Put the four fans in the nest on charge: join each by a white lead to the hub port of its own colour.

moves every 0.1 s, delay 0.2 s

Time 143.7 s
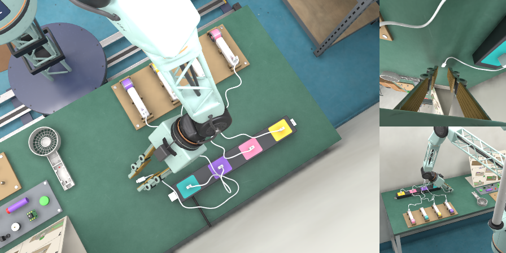C578 R466747259441569457559501420034e476582320

R506499503489499513500
R504500502492499511500
R502501502
R500502501498499502500
hold
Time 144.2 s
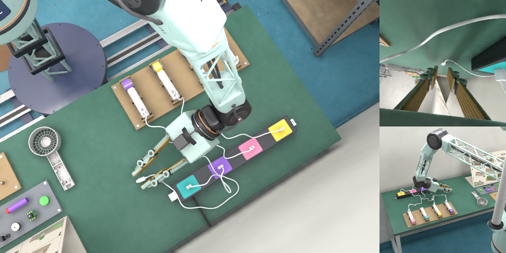C578 R469746260429548448560501420034e484599327

hold
hold
hold
R500500500
hold
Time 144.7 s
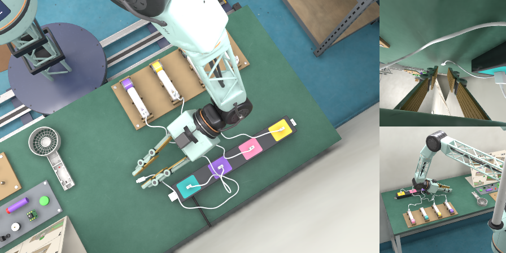C578 R469746261430547447560500420034e484600327

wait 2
R500501500500505499500
R501501499501509499500
R502502498501511499500
R501502499501511499500
R501502499501511498500
